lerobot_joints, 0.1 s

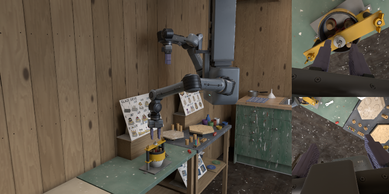R joints 157 -1 -141 69 80 104 -64, 392 5 693, 0 0 -100, 0 -100 0, 94. L joints 104 40 -119 96 -69 8 -114, 512 257 209, 1 0 -100, -98 -18 -1, 37. Torso joints 755. Base. Camera 632 1813 774, -4 -98 -18, -100 4 -2
{"right_j1.pos": 157.3, "right_j2.pos": -0.6, "right_j3.pos": -141.3, "right_j4.pos": 69.1, "right_j5.pos": 79.8, "right_j6.pos": 103.7, "right_j7.pos": -63.9, "right_grip.pos": 100, "left_j1.pos": 103.9, "left_j2.pos": 39.7, "left_j3.pos": -118.8, "left_j4.pos": 96.4, "left_j5.pos": -69.0, "left_j6.pos": 7.9, "left_j7.pos": -114.4, "left_grip.pos": 39, "t1.pos": 755.1, "forward.pos": 0.0, "left.pos": 0.0, "turn_left.pos": 0.0}

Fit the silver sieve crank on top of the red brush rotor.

{"right_j1.pos": 157.3, "right_j2.pos": -0.6, "right_j3.pos": -141.3, "right_j4.pos": 69.1, "right_j5.pos": 79.7, "right_j6.pos": 103.8, "right_j7.pos": -64.0, "right_grip.pos": 100, "left_j1.pos": 104.2, "left_j2.pos": 40.0, "left_j3.pos": -116.7, "left_j4.pos": 97.9, "left_j5.pos": -71.2, "left_j6.pos": 7.9, "left_j7.pos": -104.3, "left_grip.pos": 39, "t1.pos": 755.1, "forward.pos": -0.1, "left.pos": 0.0, "turn_left.pos": 0.0}
